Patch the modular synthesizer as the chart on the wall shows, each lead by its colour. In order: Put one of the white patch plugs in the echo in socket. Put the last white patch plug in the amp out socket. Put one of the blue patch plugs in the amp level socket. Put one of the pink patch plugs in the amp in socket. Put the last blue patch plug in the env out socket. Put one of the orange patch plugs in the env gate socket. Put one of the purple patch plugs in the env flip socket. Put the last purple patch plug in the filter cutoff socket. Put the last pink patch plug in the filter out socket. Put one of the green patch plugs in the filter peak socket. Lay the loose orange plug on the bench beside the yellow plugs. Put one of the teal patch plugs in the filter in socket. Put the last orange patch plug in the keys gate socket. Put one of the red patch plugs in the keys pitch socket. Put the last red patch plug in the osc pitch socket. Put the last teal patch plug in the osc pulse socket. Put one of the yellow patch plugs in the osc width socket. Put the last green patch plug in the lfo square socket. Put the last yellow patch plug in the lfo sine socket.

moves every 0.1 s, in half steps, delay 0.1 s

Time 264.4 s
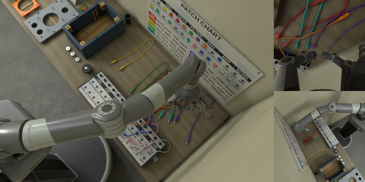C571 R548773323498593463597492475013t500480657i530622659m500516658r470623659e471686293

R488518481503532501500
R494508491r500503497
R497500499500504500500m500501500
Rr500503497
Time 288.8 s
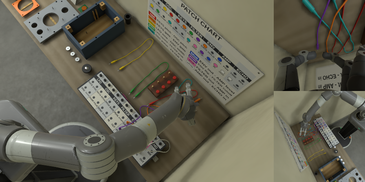C571 R557778324536592516478492597017t500479658i530623658m500519660r470625657e466661263

hold
R504516500500498500500
R511532500500496500500
R515542500500496500500
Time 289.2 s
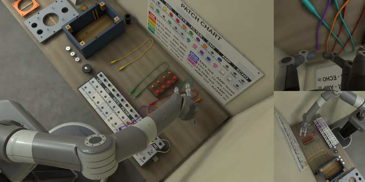C571 R558781324536592516477492597017t500479658i530623658m500519660r470625657e466662263

R515542500500496500500
R511534500
R504524500
R500516500499500498500
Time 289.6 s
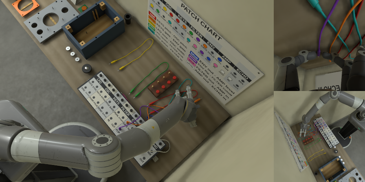C571 R560789324535592517475492596017t500479658i530623658m500519660r470625657e469671264

R502510499e501510497
Ri500502498
hold
R500504500
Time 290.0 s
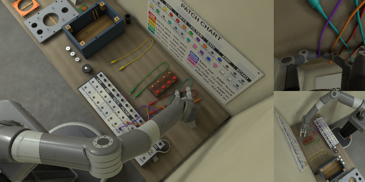C571 R561790324536592517474492596016t500480657i530625657m500519660r470625657e469673263

Rt500499501
Ri500501498
Rt500503501i500500499m500496500
Rt500504501i500499500m500495500
Rm500495500
Rt500504500m500495500
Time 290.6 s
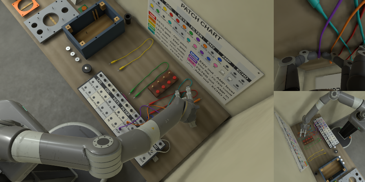C571 R561790324536592517474492596011t500482658i530624658m500516660r470625657e469673263

Rt500504500i500501499m500495500
Rm500495500
Rt500501499m500496498
Rt500503498i500499501m500493496r500496503
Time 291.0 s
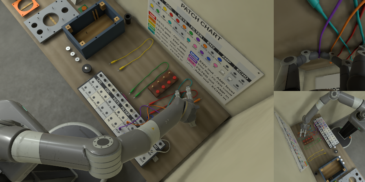C571 R561790324536592518474491596004t500485658i530624658m500512661r470625657e469673263

Rt500504498i500497503m500492496r500494505
R500502500i500496504m500492496r500492506
R500498500t500505497i500495505m500491495r500493505
R500490500i500494505m500491495r500493505
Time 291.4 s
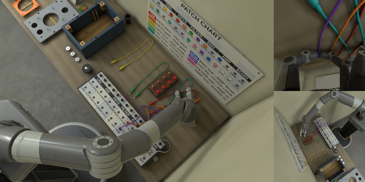C571 R561790324536592518474491596003t500485658i530623658m500511660r470619662e469673263

R500484500t500506496i500493505m500490494r500495504
R502478499t500507496i500495504m500489494r500495504
R500474500i500497502r500494504
R500472500t500506497i500498501m500490495r500492505
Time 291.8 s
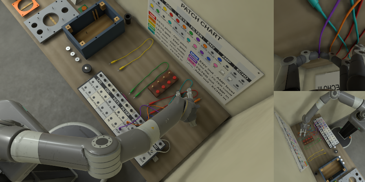C571 R560788324536592517474492596003t500485658i530615665m500511660r470612666e468671263

R500474500i500498501r500492505
R500484500i500499500r500492505
R500494500r500493504
hold
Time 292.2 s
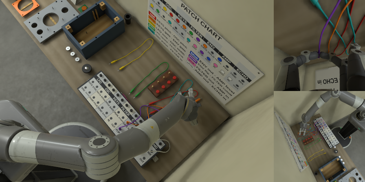C571 R561782324536592517474492596003t500484658i530605672m500511661r470602673e467667262

hold
Ri500505497r500498501
hold
R502498499
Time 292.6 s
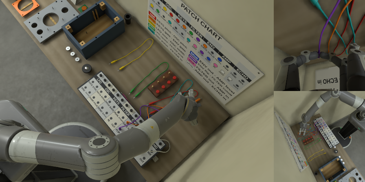C571 R561782324536592517474492596003t500484658i530605673m500511661r470598675e467667262

hold
hold
hold
R485464500497498499500t500508495m500487492
R470430501493494499500t500509495m500486492
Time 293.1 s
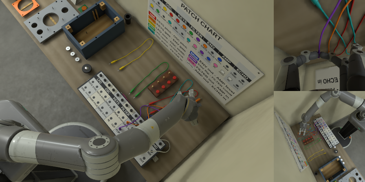C571 R561782324536592517474492596003t500484658i530608670m500511661r470597676e468667262

R462416502477482496500t500510494m500484490
R459422506461470494500t500512493m500481488
R454428508455464494500t500514491m500479486e471426540
R444432505453464495500t500515490m500476484e468432539
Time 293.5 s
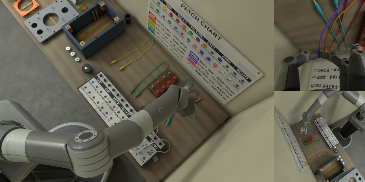C571 R553765324538592507462509592003t500485658i530608670m500511661r470597676e462650266

R432436503452464498500t500516490m500476483
R423444507452464500500t500517489i500501499m500475482r500500499
R417452507453466501500m500474482r500501499
R413454503451466502500t500518488m500473481r500501499
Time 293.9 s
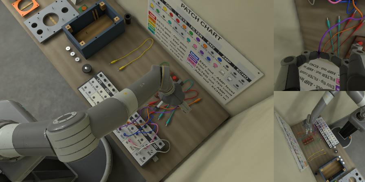C571 R539752325542590486440539569003t500485659i530608670m500511661r470597676e454635274

R410458501451466502500e461454543
R406462503450466505500t500518487m500472479r500499500e462462541
R404472502451466507500e465468542
R402484498452466509500t500519486i500504497m500471478r500499501
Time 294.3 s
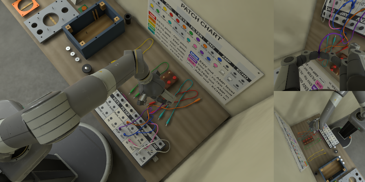C571 R519742324547581466425557533003t500485659i530604673m500511661r470597675e444624283

R405498493452466510500
R408508491451468513500
R414520489452468515500i500505497r500498501e500510548
R418528488452468515500e509520550
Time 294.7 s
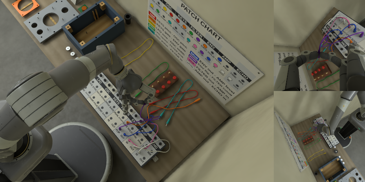C571 R499741322553570452418556491003t500485659i530603673m500511661r470596676e438619293

R423532485452470515500e512528558
R428534486452470515500e513536566
R437538487450470516500e516546571
R448540488451472513500e516556578
